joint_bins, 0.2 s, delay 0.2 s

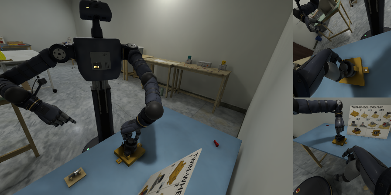R joints 1 63 -10 119 98 -58 4, 396 -213 146, -31 53 -79, 87 50 0, 45, tips 15 5 124, 15 88 125, 6 43 74, -10 40 66, -21 39 59. L joints 67 4 -55 35 86 -99 -104, 588 46 87, 0 0 -100, 65 76 0, 13, tips 15 -27 124, 15 -65 125, 6 -45 64, -10 -42 57, -22 -42 51. Torso joints 738. Base. Camera 1045 -106 549, -81 40 -44, 42 91 5

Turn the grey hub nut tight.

128 128 128 128 128 128 129 120 128 128 128 128 128 128 128 128 128 128 128 128 128 128 128 114 145 136 167 126 146 175 45 128 131 128 127 125 128 128 128 128 128 128 128 128 128 128 128 128 128 128
